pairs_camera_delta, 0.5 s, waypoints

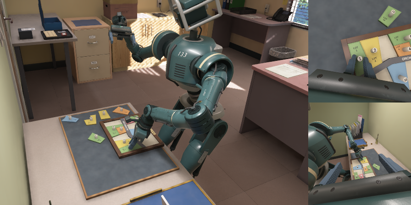R -165 -322 1421, 20 75 -63, -94 -3 -34, 110. L -109 202 1272, -48 77 43, 1 -48 88, 22. Base. Camera 838, 4 -88 -48

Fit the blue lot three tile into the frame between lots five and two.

R: position x=-10 y=+14 z=+1 rotation rx=+1.6 ry=+0.3 rz=+0.2 grip=-38 | L: position x=+2 y=-15 z=-11 rotation rx=+0.1 ry=+0.0 rz=+0.1 grip=+1 | base forward=+0 left=+0 turn_left=+0.0
